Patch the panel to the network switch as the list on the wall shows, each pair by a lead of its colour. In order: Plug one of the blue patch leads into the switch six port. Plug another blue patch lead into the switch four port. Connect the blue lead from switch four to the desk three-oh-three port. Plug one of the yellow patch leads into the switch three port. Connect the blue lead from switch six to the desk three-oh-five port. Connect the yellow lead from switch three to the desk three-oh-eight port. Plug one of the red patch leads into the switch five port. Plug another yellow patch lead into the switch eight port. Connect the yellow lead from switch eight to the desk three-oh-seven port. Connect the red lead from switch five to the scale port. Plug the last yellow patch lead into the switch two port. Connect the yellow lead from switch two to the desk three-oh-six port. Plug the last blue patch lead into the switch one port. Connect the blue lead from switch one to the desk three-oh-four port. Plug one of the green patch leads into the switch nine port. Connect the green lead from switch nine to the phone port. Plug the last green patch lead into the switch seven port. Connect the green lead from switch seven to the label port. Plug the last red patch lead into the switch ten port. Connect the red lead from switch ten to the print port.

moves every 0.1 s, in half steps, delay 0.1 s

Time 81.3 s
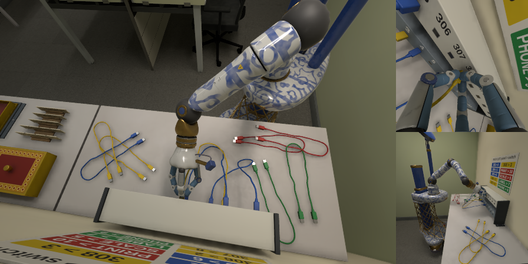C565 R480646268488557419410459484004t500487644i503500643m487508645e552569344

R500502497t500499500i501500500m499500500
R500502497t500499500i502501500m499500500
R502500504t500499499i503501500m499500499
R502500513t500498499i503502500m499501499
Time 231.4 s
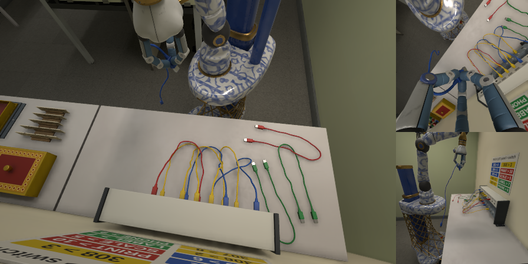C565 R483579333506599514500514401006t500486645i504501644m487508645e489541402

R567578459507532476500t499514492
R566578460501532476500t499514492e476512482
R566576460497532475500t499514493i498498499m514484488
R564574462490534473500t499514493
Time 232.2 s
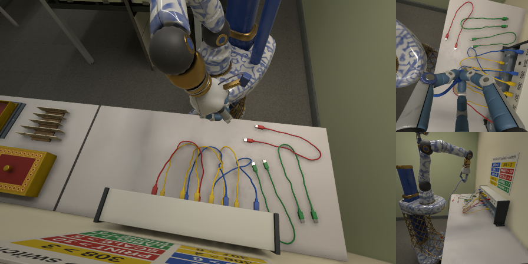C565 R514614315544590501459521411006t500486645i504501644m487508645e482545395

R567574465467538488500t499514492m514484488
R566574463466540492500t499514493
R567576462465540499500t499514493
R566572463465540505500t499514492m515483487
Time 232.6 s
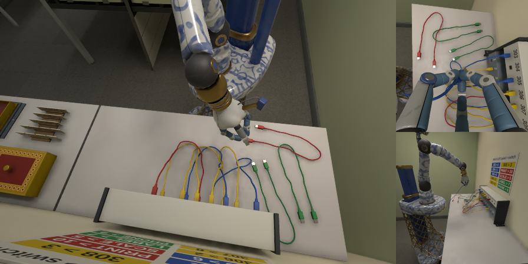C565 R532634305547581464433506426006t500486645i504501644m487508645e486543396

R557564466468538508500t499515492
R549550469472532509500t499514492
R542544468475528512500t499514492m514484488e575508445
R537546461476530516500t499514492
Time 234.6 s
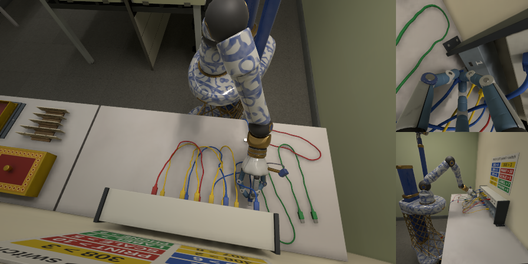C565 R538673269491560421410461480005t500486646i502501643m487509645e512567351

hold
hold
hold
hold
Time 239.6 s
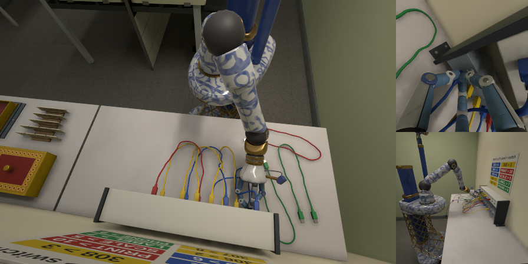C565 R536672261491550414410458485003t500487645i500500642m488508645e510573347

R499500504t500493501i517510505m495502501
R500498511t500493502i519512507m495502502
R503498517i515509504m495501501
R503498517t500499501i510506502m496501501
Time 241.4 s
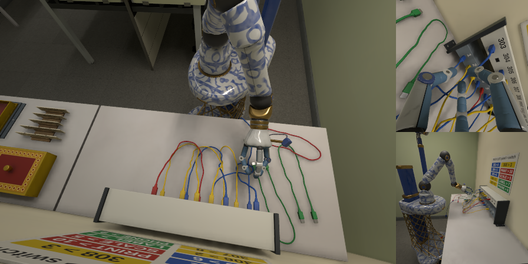C565 R541656291492550414410459485024t500480647i517510647m482510647e514552368

R508478535
R503490517
hold
hold
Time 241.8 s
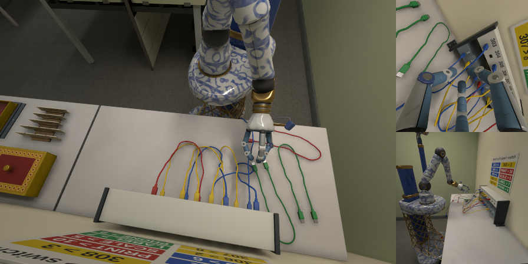C565 R542652298492550414410458485024t500480647i517510647m483510647e515549373

hold
R500496506508486489500
R502494516518470478500
R498492526526460475500
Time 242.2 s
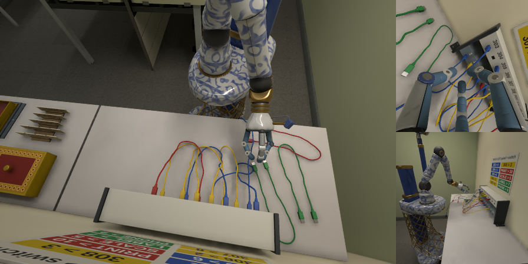C565 R543652299501554416409465477024t500480647i517510647m483510647e513548375

R501492528533454477500
R501496528536456482500
R496500527538460489500
R498498526541460495500
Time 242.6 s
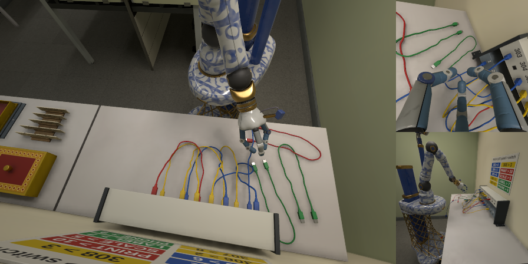C565 R545651306534569436418488444024t500480647i517510647m483510647e500543387

R496490524542456499500
R499488527540454505500
R502490532540452511500
R508496538539450518500
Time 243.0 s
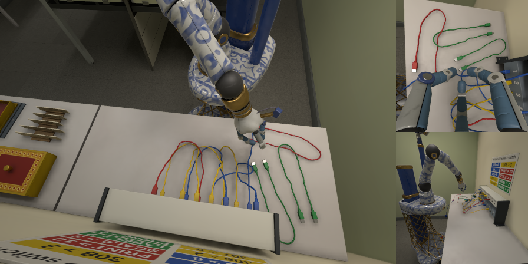C565 R545650313547584474441508420024t500480647i517510647m483510647e473553384

R509500542533448521500
R512506548527446523500
R514512555523444522500
R514520561522442521500
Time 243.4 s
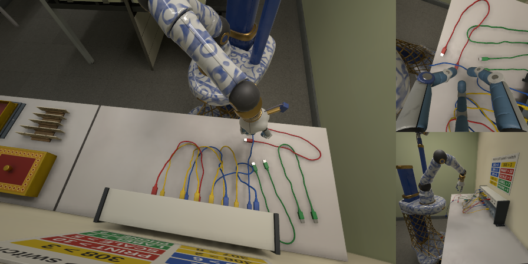C565 R547651326533593515479523405024t500480647i517510647m483510647e473562370

R513528562522442518500
R514538561520442519500e543534438
R514548558515444522500e555532439
R511560546505450524500e561526448
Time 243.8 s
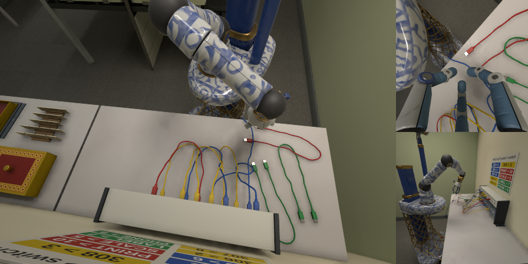C565 R549658339511593536512535407024t500480647i517510647m483510647e479567360

R505570532495458520500
R502564518492470511500
R500544508492482506500
R499524504494490503500
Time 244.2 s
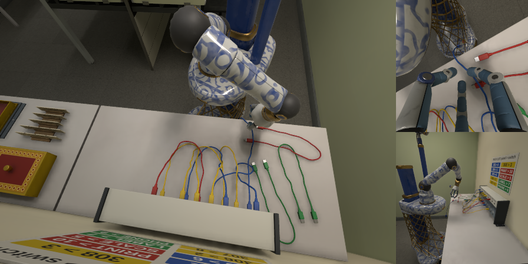C565 R549672345489593534533536413024t500480647i517510647m483510647e491572351

R499510501
R500502500
hold
hold
R494512506
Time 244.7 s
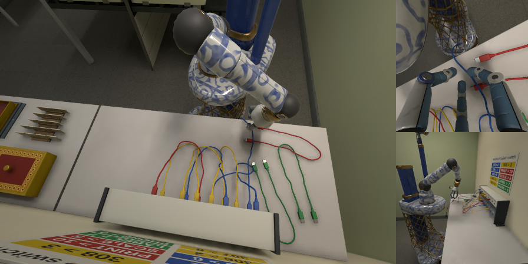C565 R549675345487594532536534413024t500480647i517510647m483510647e493572350

R490528510
R490532510
R490530510
R495526509e497512492
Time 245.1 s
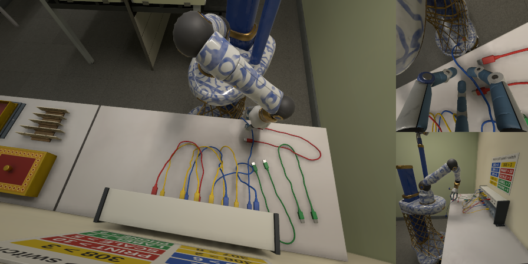C565 R548680347487594532536535413024t500480647i517510647m483510647e493574349

R497522506e497512492
R497518503e500510494
R497514503497500500500e501506496
R499508501
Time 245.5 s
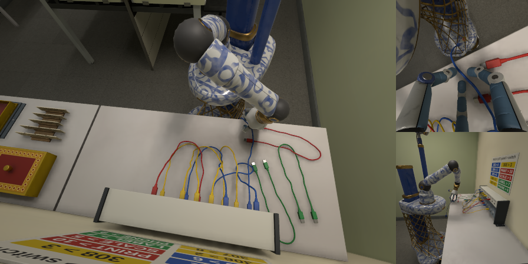C565 R547685348487594532536534413024t500480647i517510647m483510647e493577347

hold
R500500500
Rt500503500i497498500m503499500
Rt500506500i495497500m505497500
Ri495497500
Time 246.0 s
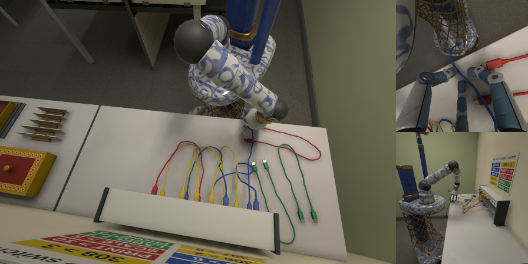C565 R547686348487594531536533413023t500481647i517510647m483509647e493577346

Rt500506500i495497500m505497500
Rt500506500i494497500m505497500
Rt500506500i494497500m505497500
Rt500506499i494496499m506497499
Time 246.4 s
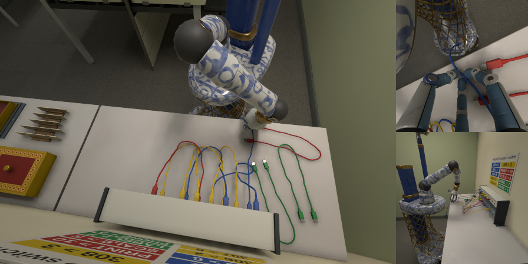C565 R547686348487594531536533413009t500488647i511507648m489506647e493577346

Rt500507499i493495499m506497499
Rt500508499i493495498m506497499
Rt500503499i497497498m507496499
Rt500505497i493495496m505497497
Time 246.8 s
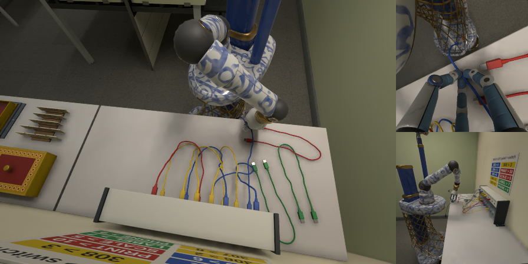C565 R547686348487594531536533413004t500491649i509506649m491505648e493577346

Rt500509495i488492493m510495494
Rt500513494i483491491m513493492
Rt500514493i482490489m515492491
hold
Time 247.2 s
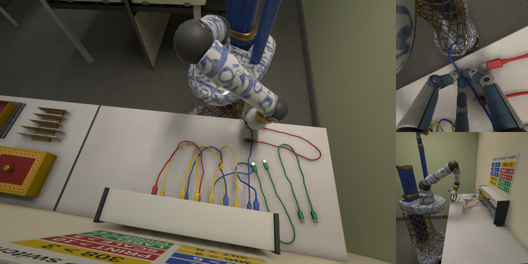C565 R547686348487594531536533413003t500491648i509505649m492504648e493577346

hold
hold
hold
hold
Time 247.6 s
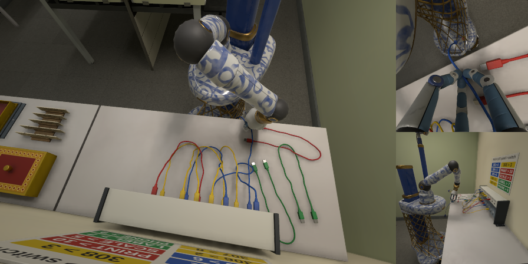C565 R547686348487594531536534413002t500491648i509505649m493504648e493577346

R498480496503494500500
R497456489504486501500
R497442486506482503500
R495436485507478504500i482490490
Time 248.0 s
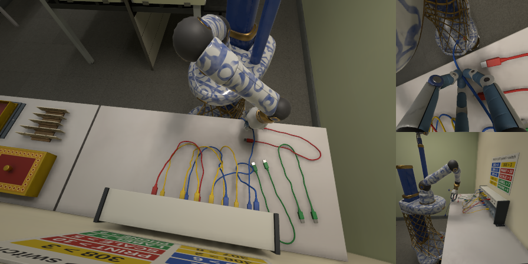C565 R546679347484593532541536416002t500491648i509505649m493503648e492574349

R494434483506476506500e502484513
R494432483506476506500
R491434483507474507500
R485436480509470508500
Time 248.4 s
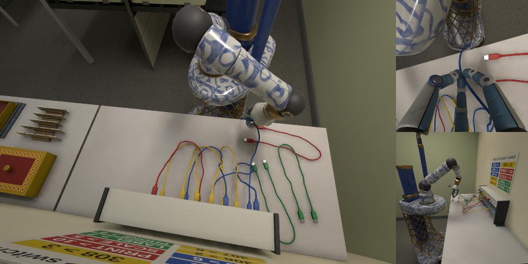C565 R544665343476591532554541427002t500491648i509505649m493503648e493570352

R477438478510462510500
R467444477510452513500e507494501
R458452474510444515500e506496500
R451462473509442517500e504494504
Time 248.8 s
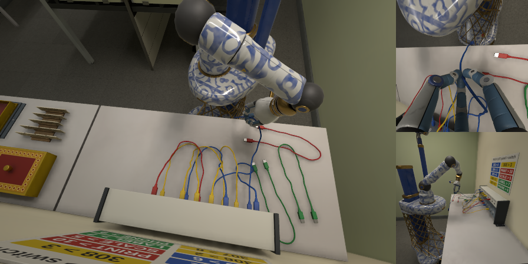C565 R538652338459587528571549450002t500491648i509505649m493503648e495568353

R447472474506440520500e510478518
R443478476505438521500e512466528
R442482477503438523500
R442484477502440521500
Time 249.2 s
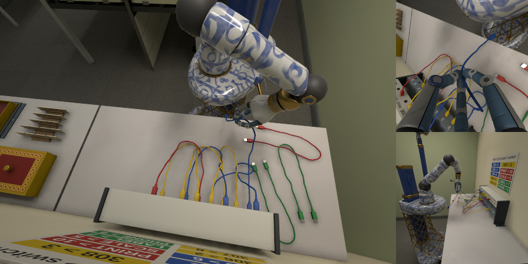C565 R527646332442580512578560483001t500492648i509505649m493502648e496563356

R454488484499454516500
R470492491499468510500
R484494493500482506500
R494498497
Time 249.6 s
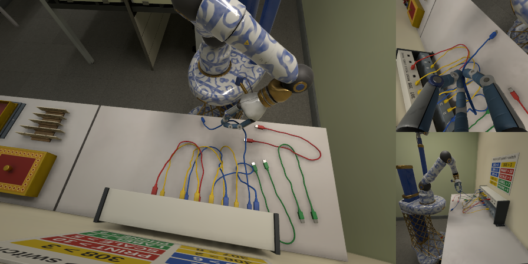C565 R517643328432573489572569511001t500492648i509505649m493501647e493558362

hold
R500500500499500501500
hold
hold
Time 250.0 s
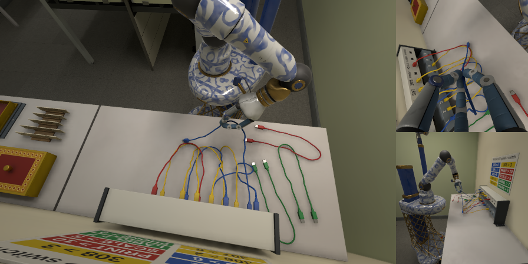C565 R516643327432572488571570512001t500492648i509505649m493501647e493558363

hold
R503492520500506500500
R506486539500510500500e502490513
R510486551500514500500
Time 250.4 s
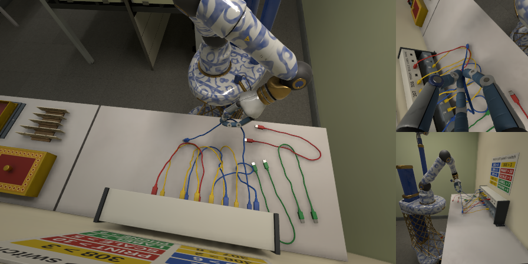C565 R516642330431572489571570510001t500492648i509505649m493501647e494557363

R508494552501516499500
R509520542501512499500
R508548527
R504562510e510532457
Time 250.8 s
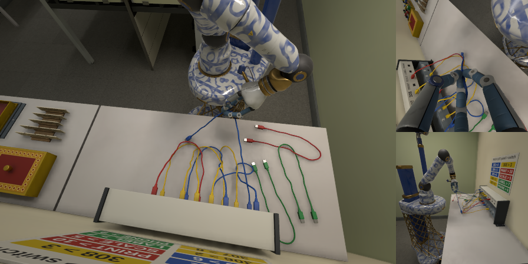C565 R518644340431572495572569504001t500492648i509505649m493501647e495556365

R503568500e509540453
R503572497500498500500e512544453
R504570496e512546456
R503570494500496497500
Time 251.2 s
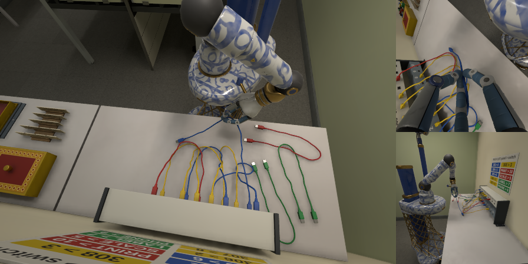C565 R519660341430571496571570504001t500492648i509505649m493501647e498564355

R503568494
R503570494499498499500
R503568494500496500500
R503568494e513554466
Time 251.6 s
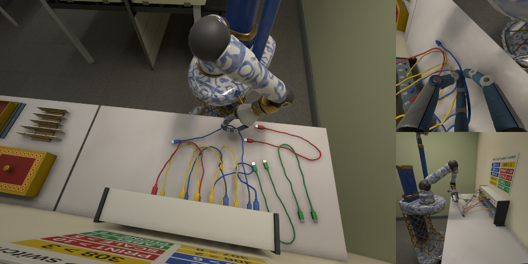C565 R520675339430572494571570505001t500492648i509505649m493501647e502575346

R501566496499498499500e511554469
R501552496499498499500
R503532497
R500514500
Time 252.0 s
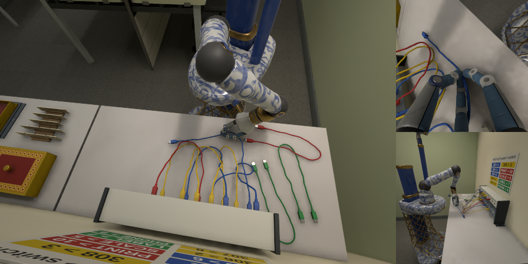C565 R520689338430571493571570507001t500492648i509504649m493501647e506587339

R500506500
hold
hold
R499506501500512497500
R500506503500524497500
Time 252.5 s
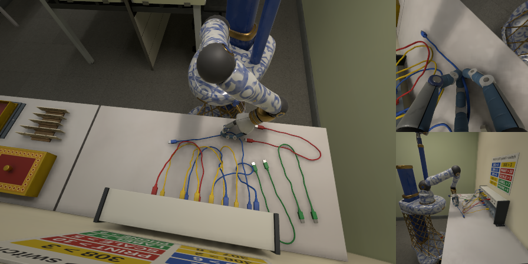C565 R520689338430571494571570506001t500492648i509504649m493500647e505587339

R500506506501528499500
R500506506501528499500
R500506506501518499500t500508496i488494493m508499495
Rt500497498i500501496m498505498
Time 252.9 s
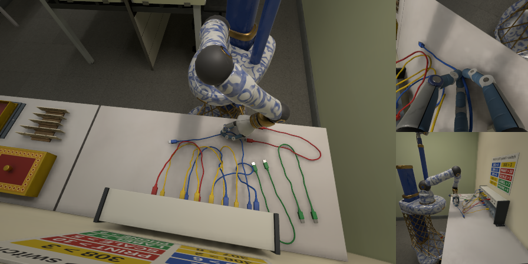C565 R520689339430572507571570492001t500491648i509504649m493500647e504588338

R500506503t500490499i507505498m491509500
Rt500489499i508507498m490510500
Rt500489500i509508500m491507501
Rt500495500i509509501m491508502
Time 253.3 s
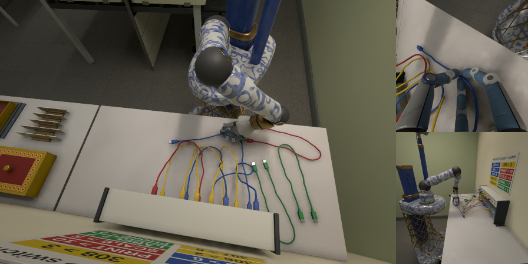C565 R520689339431572508571570491014t500482646i512505645m488505645e504589338

Rt500499500i508508502m492508502
R497500500i507509503m492508503
R492488500t500501500i507509503m493508503e485492505
R483476503i506508503m494508503e479482510
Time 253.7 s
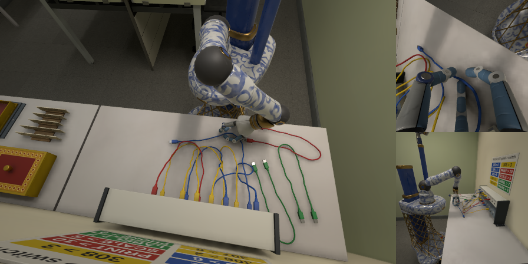C565 R520689339431572508571570491023t500479646i517509645m483509645e503588339

R473474502499500501500i504505502m496505502e476476513
R462476499i498498501m502498500
R442482497502500504500i496495500m504496499
R422486495502502507500m504495499
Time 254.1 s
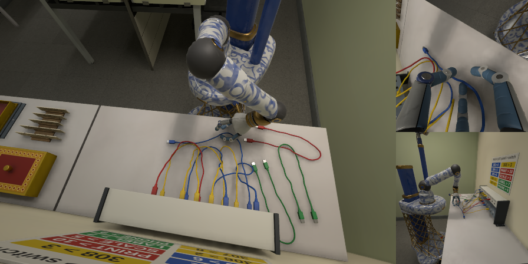C565 R515684339431572508571570491033t500480646i522515647m478515648e498583341

R407488493500500508500i497497499
R399488492502500510500e447480527
R399488492502500510500m501499500e445484528
R405492495500500508500
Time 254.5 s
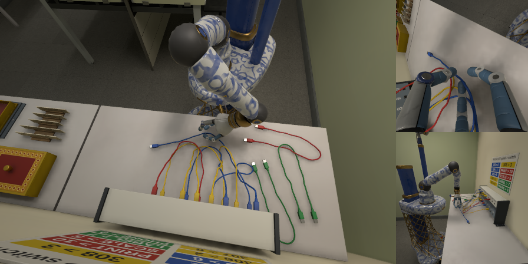C565 R492681338426567509567574492025t500480646i518510647m482510647e485577349

R417500500
R428508506500500503500m502499499
R446510507
R466508504
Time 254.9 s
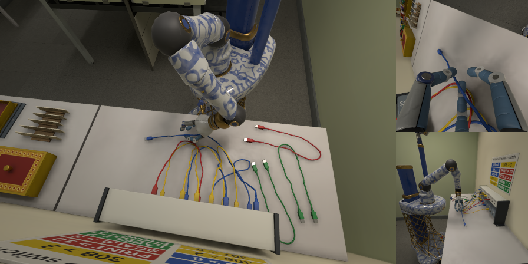C565 R474681338424565510564576492024t500480646i517510647m483510647e477575354

R484504502
R496502502
hold
hold
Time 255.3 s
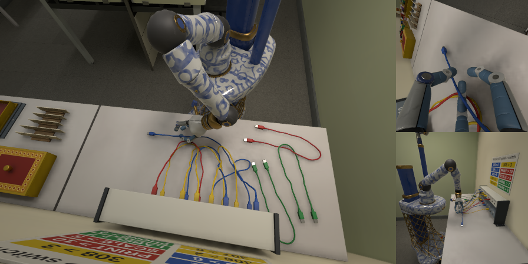C565 R471682339424565509564576492024t500480646i517510647m483510646e476575354

hold
R490494493498502487500t500497500i503501500m497502500e474486527
R477490486497506472500t500491500i508504500m492505500
R467486482494510461500t500490500i509505500m490505500
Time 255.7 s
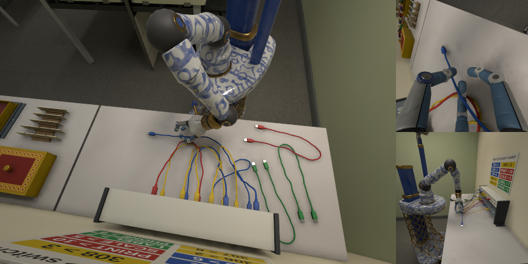C565 R471682338427567509567574491025t500479646i518510646m483510646e474574356

R466484478492512456500
R466484478491512455500
R464486480491510458500t500503500i497498500m502499500e444486582
R460488484492510470500t500509500i492495500m508495500
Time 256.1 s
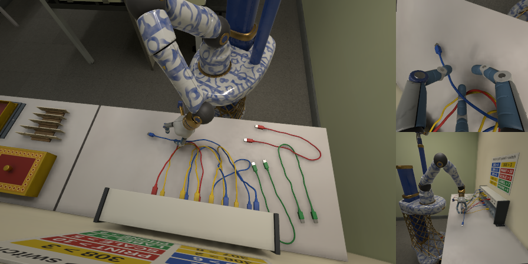C565 R464680334453587510585549481045t500469646i526515647m474515646e463566374

R457496492497508489500t500504499i495497498m505497499
R460506501505504513500t500515494i481490491m518489492
R463512509509502534500t500503500i497499500m502499500
R465512513511500544500m500500502
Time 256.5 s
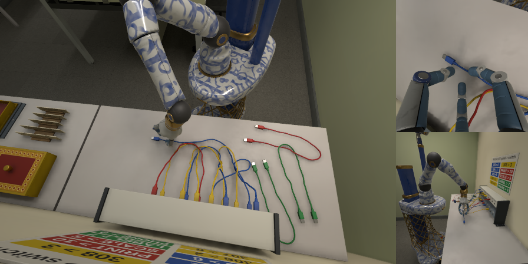C565 R454679332458590512587544475018t500481644i514508642m485508643e458567378

R466512515511498544500i505502503m496502503
R473510510509500534500t500512495i486491492m515491492
R483506506505500524500t500501501i501500501m500500501
R492502503502500513500t500506498i493496497m507496497
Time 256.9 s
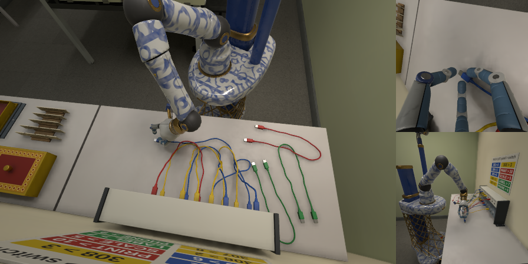C565 R447681335436574518572567480009t500485644i510506642m489506642e462572368

Rt500494503i508505505m492505505
R500500500501500501500
Rm494504503
R501502499501498501500t500496501i504503501m496503501
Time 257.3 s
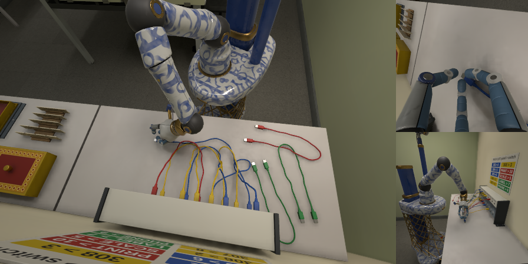C565 R446681335433572519569570480018t500482646i515508646m485508646e463572367

R508512489500494506500e500520480
R514524477502488510500
R509528479503488508500m499500500
R504526487502492507500
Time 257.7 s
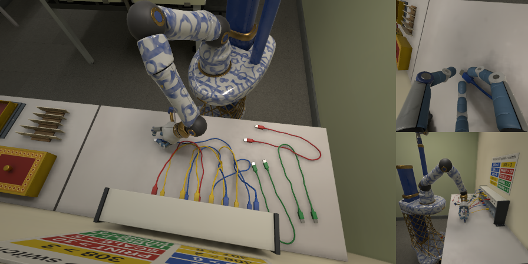C565 R448684333429569516567572484027t500478647i518511647m482511647e463576363

R500522494
R497518500
R496510502
R496508502i501503501
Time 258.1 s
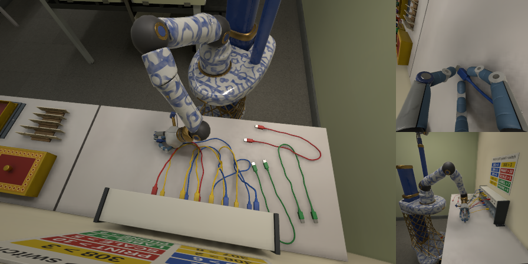C565 R448689331427566514565575487025t500478647i518508646m482508646e464580359

Rt500506500i497501501m504501501
Rm504501501
Rt500506500i497501501m504501501
Rt500506500i496501501m505501501
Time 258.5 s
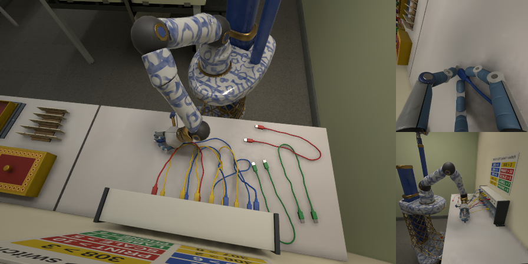C565 R448689331427566514565575487018t500482647i516506646m484506646e464581359

Rt500506500i496501501m505501501
Rt500506500i500504501m500503501
Rt500506500m500504500
Rt500502498i496501499m505501498
